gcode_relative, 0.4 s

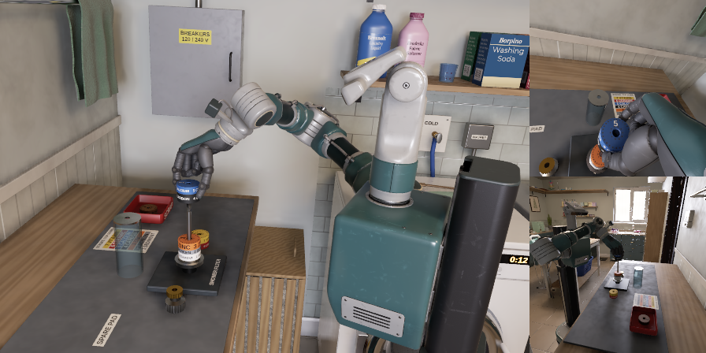R 458 23 217, 2 33 -94, 100 -10 -1, 27, tips 15 17 125, 15 74 125, 7 45 63, -10 43 56, -22 42 51. Base. Camera -74 754 580, 41 -84 -34, -89 -45 5

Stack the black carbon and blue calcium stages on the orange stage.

G91 G1 X-0.1 Y-0.2 Z-40.4 A0.0 B0.0 C0.0 S12.3
